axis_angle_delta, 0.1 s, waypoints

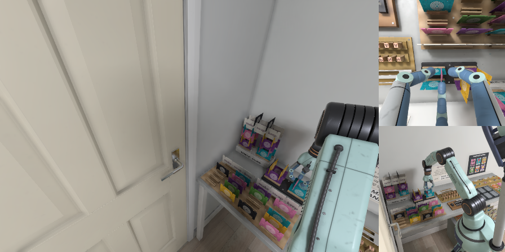R 164 -523 141, 2 13 -99, 93 -37 -3, 30, tips 0 -24 147, 20 11 146, -19 11 147. Base. Camera 47 162 744, 70 -45 -55, -54 -84 0

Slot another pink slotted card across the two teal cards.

position: -0.6 2.2 -0.6; rotation: -0.12 0.08 -0.99 14.1; gripper: 3.1; thumb: 0.0 0.0 0.0; index: 0.0 0.0 0.0; middle: 0.0 0.0 0.0
base: 0.0 0.0 0.0
